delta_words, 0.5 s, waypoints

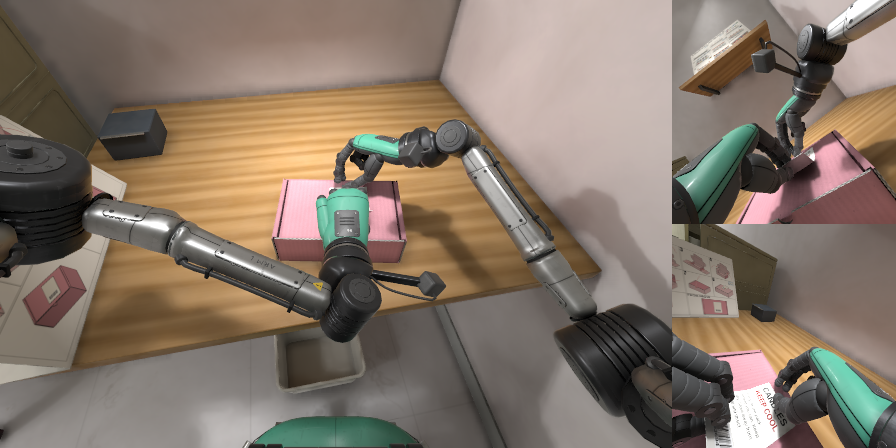R 21 404 435, -47 88 -5, -64 -30 70, 8, tips 16 37 123, 23 60 126, 6 60 125, -10 40 66, -21 39 59. L 27 388 340, -1 74 67, 1 67 -74, 0, tips 14 -41 124, 20 -54 125, 6 -54 126, -10 -43 56, -22 -42 51. Base. Head 0 44. Camera 496, 0 78 63, 100 0 0

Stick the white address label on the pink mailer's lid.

R right 3 down 8 near 1 tipaway 0 open 22t491477503i500500500m500500500r500500500l500500500 L away 1 tipaway 0 open 23t501516499i502490500m500491499r500502506l500502505 B500500500
